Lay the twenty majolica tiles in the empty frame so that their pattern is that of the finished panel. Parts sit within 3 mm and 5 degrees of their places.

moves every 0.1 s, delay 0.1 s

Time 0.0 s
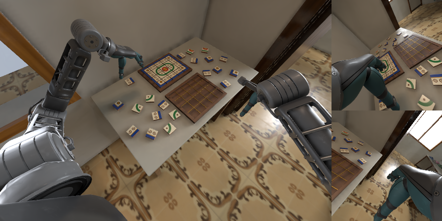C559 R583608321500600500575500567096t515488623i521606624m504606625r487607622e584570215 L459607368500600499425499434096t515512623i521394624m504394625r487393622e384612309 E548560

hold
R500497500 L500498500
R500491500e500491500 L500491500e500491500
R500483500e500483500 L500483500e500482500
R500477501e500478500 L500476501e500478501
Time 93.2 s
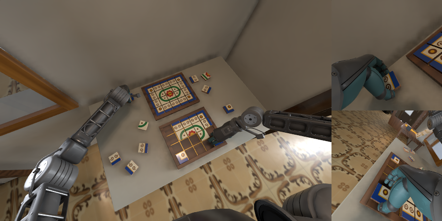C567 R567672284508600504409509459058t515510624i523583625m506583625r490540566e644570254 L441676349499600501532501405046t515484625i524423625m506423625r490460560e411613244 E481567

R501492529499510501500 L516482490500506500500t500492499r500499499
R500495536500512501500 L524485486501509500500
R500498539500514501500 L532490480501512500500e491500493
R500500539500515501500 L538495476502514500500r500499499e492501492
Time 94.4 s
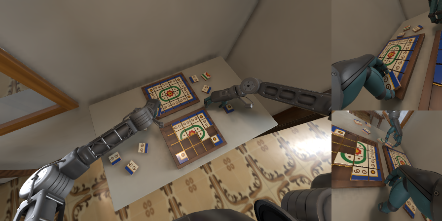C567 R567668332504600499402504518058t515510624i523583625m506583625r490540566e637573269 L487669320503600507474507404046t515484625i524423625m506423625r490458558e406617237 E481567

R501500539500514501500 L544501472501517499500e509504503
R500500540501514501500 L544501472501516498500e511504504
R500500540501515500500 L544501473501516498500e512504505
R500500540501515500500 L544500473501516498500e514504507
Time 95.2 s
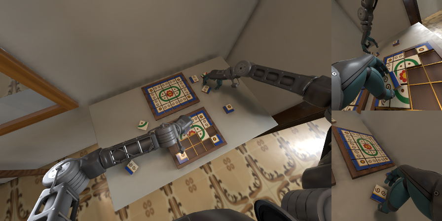C567 R568669367500600498418501558058t515510624i523583625m506583625r490540566e625577285 L526670296511599507431513429046t515484625i524423625m506423625r490458558e417620242 E481567

R500500539502514501500 L543500473500516498500
R501502537501514501500 L541500475500515498500t499492499m501503500r500499499
R501503534501513500500e476504517 L538501478500514498500e522497512
R500505528501510500500e478504515 L532501481500512498500e520496510
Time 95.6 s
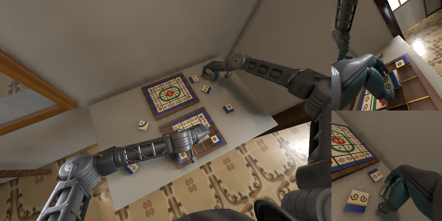C567 R568669384499600500432500573058t515510624i523583625m506583625r490540566e616579292 L544670284515599504417515447046t514484625i524423625m507423625r490458557e427621246 E481567

R500506523501508500500 L525501484500510498500e516497507
R500508515501506500500 L518501488500507499500
R499508508 L512501492500504499500
R500505503 L506501496
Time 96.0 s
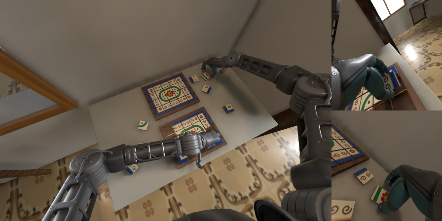C567 R568672392499600500441499580058t515510624i523583625m506583625r490540566e607582298 L555671278518598502411517458046t514484625i524423625m507423626r490457557e435620249 E481567

L502500499500501500500
Lt502493499m499504499
L500500500
R500501500500501500500
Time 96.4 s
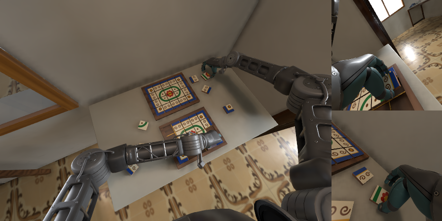C567 R568673393499600501441499580058t515510624i523583625m506583625r490540566e606583298 L556671278518598502410517459046t514484624i524423625m507423625r490457557e436619250 E481567

R499505499 L500502500501498501500
R499508499500500500500 L500504500502497502500
R499510499 L500507500
R500510500 L500509500500499500500
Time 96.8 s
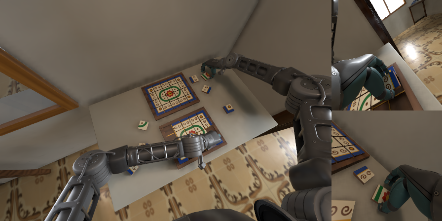C567 R568675393499600501441499581058t515510624i523583625m506583625r490540566e605584298 L556672277516599504411516457046t515484624i524423625m506423625r490457557e437621249 E481567

R500508501 L499508500
R500506501 L499505500
R500505500 L499503501
R500503500 L498501501501500501500
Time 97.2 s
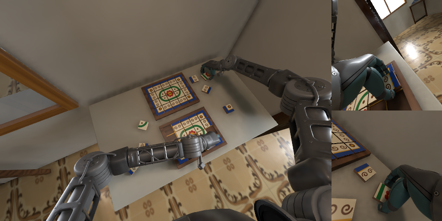C567 R568679393499600501441499581058t515510624i523583625m506583625r490540566e604587298 L555675277516599504411516457046t515484624i524423625m506423625r490457557e437622248 E481567

R500501500 L499501500504500502500
L501501499506499503500
L501501499504499502500
hold
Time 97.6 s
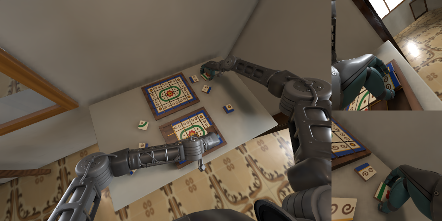C567 R567679393499600501441499581058t515510624i523583625m506583625r490540566e603588298 L555676277513599510411516457046t516484624i524423625m506423625r490457557e438623247 E481567

hold
hold
Rt500506500i500495500m500495500 Lt499494499i500503500m500503499
Lt500498500i500501500m500501500
Ri500495500m500495500 Lt500501500i500499500m500499500
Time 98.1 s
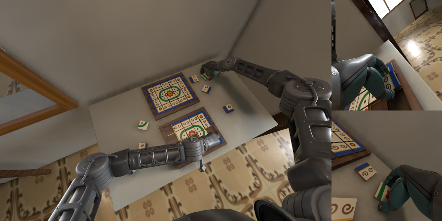C567 R568679393499600501441499581057t515511624i523582625m506582625r490540566e603588298 L555676278513599510411516457046t516484624i524423625m506423625r490457557e438623247 E481567

Rt500504500i500495500m500495500 Lt500503500i500497500m500497500
Rt500499500 Lt500505500i500495500m500495500
Rt500504500i500499500m500499500 Li500495500m500495500r500501504
Rt501508499i500499499m500499499r500500497 Li500497500r500501505
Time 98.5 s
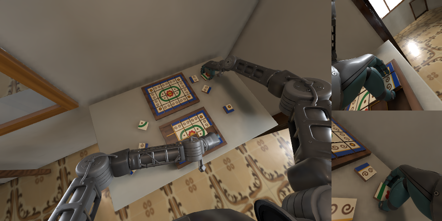C567 R567679393499600501441499581048t515514624i524577626m506577626r490540566e603588298 L555676278513599510411516457052t515487624i524420625m506420625r490457557e438623247 E481567

Lr500501505
Rt501508499i500496500m500496499r500500497 Lr500501505
R500497500r500500497 L500497499r500501504
R500494500m500495499 L499493499r500501503
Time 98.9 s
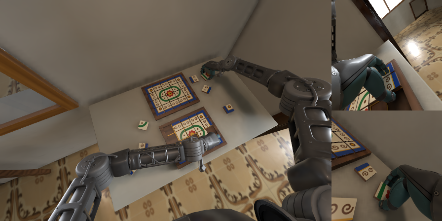C567 R568679393499600501441499581047t515516624i524578625m506578625r490540563e603588298 L555676278513599510411516457058t515490624i524417625m506417625r490459563e438623247 E481567

R500489499500499500500t500507499r500500497 L496489500500499500500
R499486496500498499500 L490487500500496501500
R497483488500496499500 L481489499500493501500
R494481480499493499500r500501499 L473492498499491501500e479502492
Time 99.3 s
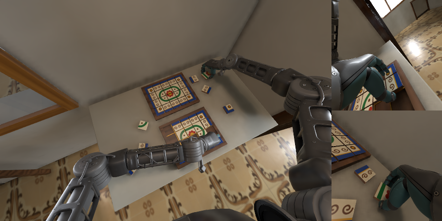C567 R567675392499600501440499580046t515516624i524577626m506577625r490540559e606584298 L553671277512599511412516455058t515490624i524417625m506417625r490460566e436623247 E481567

R492485471499489499500 L467496497499489501500e475503489
R489490464499486499500e522485487 L464498498499487502500e474504486
R488496455499484498500r500501499 L463500497498487502500
R486498451499483498500 L463500498498487501500
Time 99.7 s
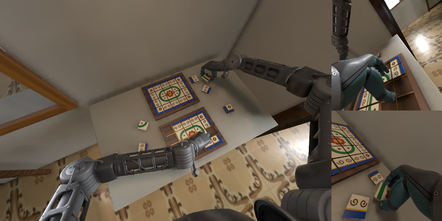C567 R564669380501600500428501570046t515516624i524577626m506577625r490541558e615577293 L539669277509599511421514441058t515490624i524417625m506417625r490460566e425624242 E481567

R486500450498482498500 L462500498498487501500
R486501450498482498500 L462500498498487502500
R485501450499482498500e514494487 L463501498498487502500e477499483
R486501449500481497500 L463500498498487501500e477498483
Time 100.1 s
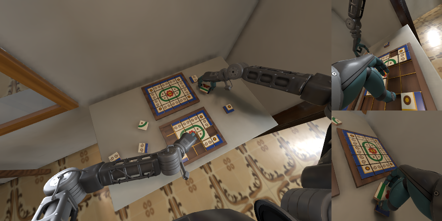C567 R558668358505600500413504549046t515516624i524577626m506577625r490542557e624574286 L523669276505599510433511426058t515490624i524417625m506417625r490460566e414626233 E481567

R486499450500481497500 L463500498499487501500e478498481
R485500450499482498500 L463500498498487501500e479497480
R485500450499482498500 L463500498498487501500e480495481
R486500450500482498500 L462501499498487501500e480495481
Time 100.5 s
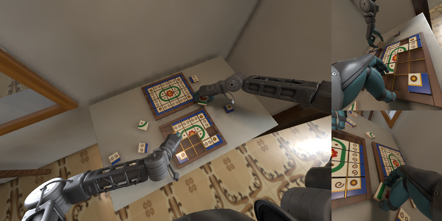C567 R552668336508600502403508522046t515516624i524577626m506577625r490542557e629572281 L506669275502600508449508414058t515490624i524417625m506417625r490460566e404625225 E481567

R486501450500482498500 L462501498498487501500e480494480
R486501449500482498500 L462500498498486501500e481493480
R486500450501482497500 L463500498498487500500e482491481
R486500450501482497500 L463500498498487500500
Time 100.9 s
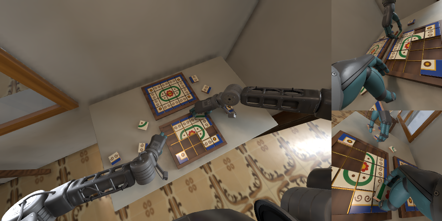C567 R546669314511599506401511495046t515516624i524577626m506577625r490542557e631572277 L490669274500600505468505405058t515490624i524417625m506417625r490460566e395622216 E481567

R486500453501483498500 L465502498498488501500
R488501457501484499500 L468504499498489501500
R490501464500487499500 L473507499498491500500
R492502470500490499500 L479508499499492500500
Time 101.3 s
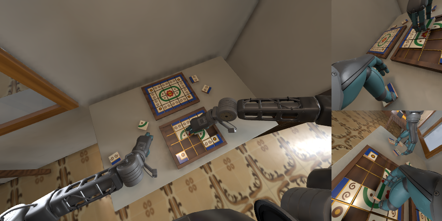C567 R540669294512599511406515470046t515516624i524577626m506577625r490542557e631573277 L474670273499600502486502401058t515490624i524417625m506417625r490460566e388618208 E481567

R494503478500492499500 L486508500500495500500
R497503486500495499500 L493508500500498500500
R498502494 L498505500
R499501498500499500500
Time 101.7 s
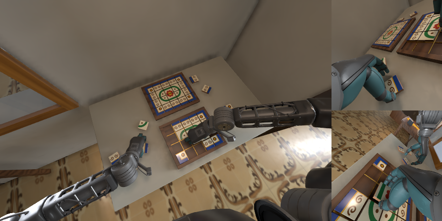C567 R537670284512598513410516459046t515516624i524577626m506577625r490542557e630575279 L468673273499600501493501400058t515490624i524417625m506417625r490460566e386617204 E481567

R500500500 L500500500
hold
R500501501
R500506501499500500500 L500504501
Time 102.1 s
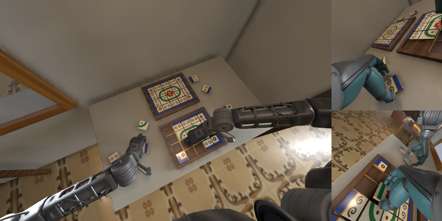C567 R537670284512598513411516458046t515516624i524577626m506577625r490542557e629575280 L467674273499600501493501400058t515490624i524417625m506417625r490460566e386617203 E481567

R501511501498500500500 L500508501
R501510501498500500500 L500510500e501500502
R500506500 L500510500
R499503499 L500508500
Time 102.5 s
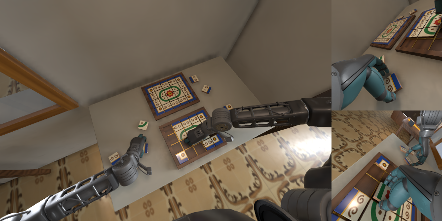C567 R537674284512599511411516458046t515516624i524577626m506577625r490542557e628576281 L467677273499600501493501400058t515490624i524417625m506417625r490460566e386617203 E481567

R499502498 L500506500
R499501499497500498500 L500505500
R499501502494501497500 L500504500
R499501502495501498500
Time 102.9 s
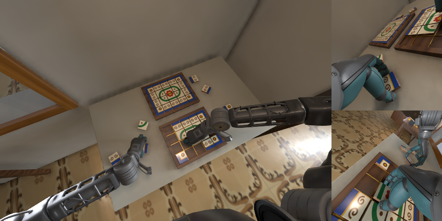C567 R537675283514599508411516458046t515515624i524577626m506577625r490542557e627576282 L467680273499600501493501400058t515490624i524417625m506417625r490460566e387618203 E481567

hold
Ri499496499m500497500
hold
Rt500506500i499497500m500498500 Lt500495500i500505500m500505500
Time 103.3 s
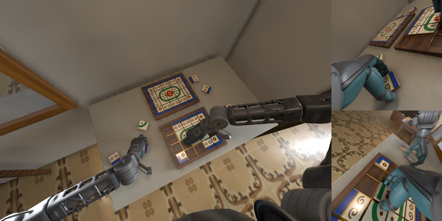C567 R537675284515599505411516458046t515515624i524577626m506577625r490542557e626576284 L467680273499600501493501400058t515490624i524417625m506417625r490460566e387618203 E481567

Rt500502500i500499500m500499500
Rt500499500i501501500m500501499 Lt499495500i500505500m500505500
Rt500497500i501503500m500503500 Lt499496500i500505500m500505500
Rt500495500i500505500m500505500 Lt500496500
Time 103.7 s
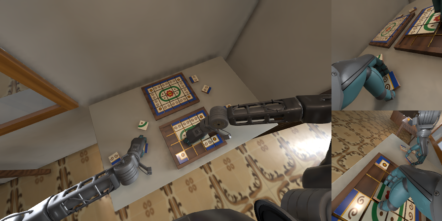C567 R537675284515599505411516458049t515514624i524578626m506578625r490542557e626576284 L467680273499600501493501400049t515486624i524422625m506422625r490460566e387618203 E481567

Rt500495500i500506500m500505500r500499504 Lt500498500i500501500m500501500
Rt500498500r500499505 Lt501493499i499501500m500502499r500500498
Ri500502500r500499506 Lt501492499r500500497
R500499500r500499505 L500499500t501492499i499504500m500504499
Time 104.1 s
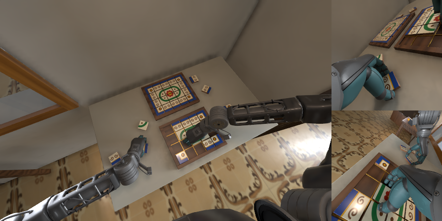C567 R537675284515599505411515458058t515510624i524584626m506583625r490541562e626576284 L467680273499600501493501400047t515484624i524423625m506423625r490460564e387618203 E481567

R500496500 L500497500m500505499r500500497
R501493501 L501494500i500505499r500500497
R504490503 L502489500
R508488507 L504485501500501500500m500504499r500499497
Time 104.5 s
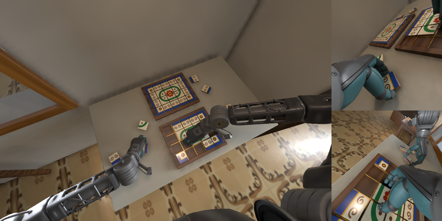C567 R537673284515599505411515458058t515510624i524584626m506583625r490540566e626576283 L468678273499600501493501400046t515485624i524424625m506424625r490460561e387617203 E481567

R515489513499500501500 L511482501500504500500
R522492518499500502500 L519481500501508499500
R527496522500501502500 L527485499502511499500t500492499r500499499
R530498524499501502500 L532491499502513499500
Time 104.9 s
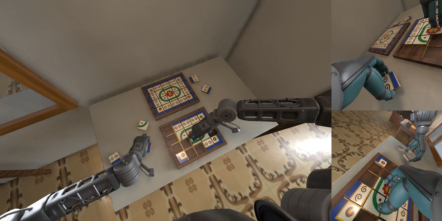C567 R545669290513599504410513458058t515510624i524584626m506583625r490540566e632574277 L474671273500600502485502401046t515485624i524424625m506424625r490459558e387617206 E481567

R531500526499501502500 L538495500502515499500e513507520
R531500527500501502500 L542498500502517498500e515506522
R531501526500501502500 L543500500502518497500e516507521
R531501525499500503500 L543501499502518497500e517507521
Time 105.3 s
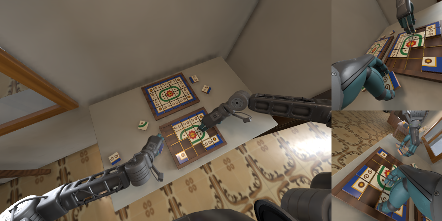C567 R558669301509600503409510459058t515510624i524584626m506583625r490540566e637573270 L491669273503600505462505408046t515485624i524424625m506424625r490458558e393620214 E481567

R531500525499500503500 L543500499502518498500e518505523
R531500526500501502500 L543500500502518497500e520503524
R532501526500501502500 L543500500502518497500
R531501525499501502500 L542500499502518497500
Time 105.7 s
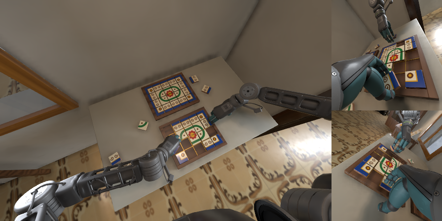C567 R573669314504600502409505460058t515510624i524584626m506583625r490540566e638572267 L512669272509599506436510424046t515485624i524424625m506424625r490458558e404623227 E481567

R531501525499501502500 L543500499501518497500
R531501525499500502500 L542500501501517497500
R529502524500500502500 L540500501501516496500
R526503522500501502500 L536500500500515497500e522492525
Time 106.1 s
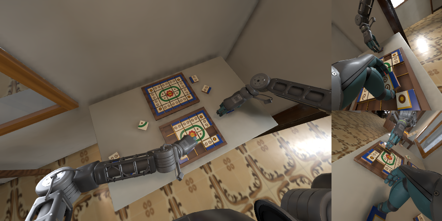C567 R585669323501600500408501460058t515510624i524584626m506583625r490540566e637572268 L528669272514599505421514441046t515485624i524424625m506424625r490458558e412623235 E481567

R522505517 L530501499500513497500e520491523
R517507514500500501500e493501511 L525502500500511498500e517493516
R511508509 L518503500500508498500e513496510
R506507505 L512503500500505499500e509497507
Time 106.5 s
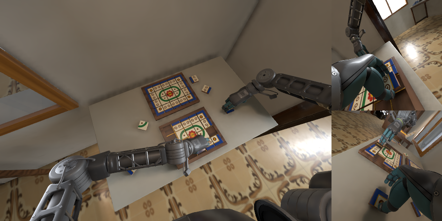C567 R594672330498600500408499461058t515510624i524584626m506583625r490540566e635574272 L541670272518598502412517456046t515485624i524424625m506424625r490458558e421620244 E481567

R502505502 L505503500e504499503
hold
R500500500
hold
L500501500
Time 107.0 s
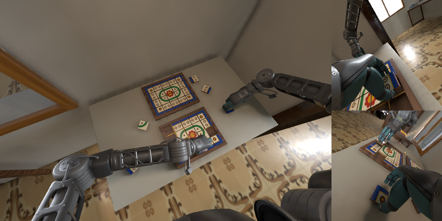C567 R595673331499600500408499461058t515510624i524584626m506583625r490540566e634574274 L543671272519598501411517459046t515485624i524424625m506424625r490458558e424619246 E481567

R500504500 L500506499
R500508499 L499512499
R499510499 L499510499
R500510500 L499505500
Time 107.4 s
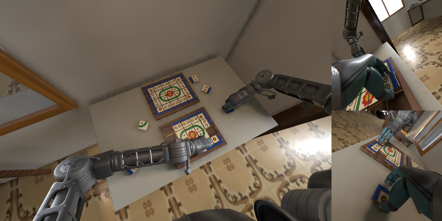C567 R595675331499600500408499461058t515510624i524584626m506583625r490540566e633575275 L543675271519598501411517459046t515485624i524424625m506424625r490458558e424620245 E481567

R500508501 L499502501
R500506500 L498501500
R500505500 L499502499503499501500
R500504500 L501502498506499503500
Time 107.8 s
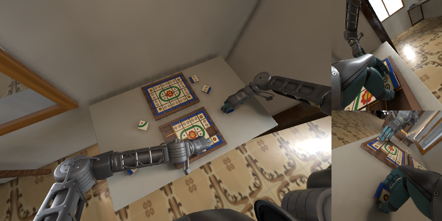C567 R595679331499600500408499461058t515510624i524584626m506583625r490540566e632576276 L543675271519598502411518459046t515485624i524424625m506423625r490458558e423621244 E481567

hold
hold
L499500501501500500500
hold
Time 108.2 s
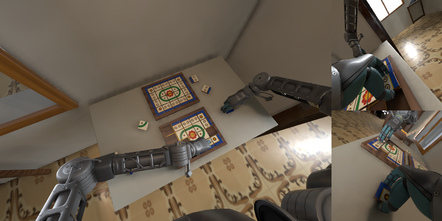C567 R595679331499600500408499461058t515510624i524584626m506583625r490540566e632576277 L543676271516598507410518459046t515485624i524423625m506423625r490458558e424623243 E481567

hold
Rt500505500i500495500m500495500 Lt500494500i500503500m500503500
Lt500498500i500501500m500501500
Rt500505500i500495500m500495500 Lt500501500i500499500m500499500
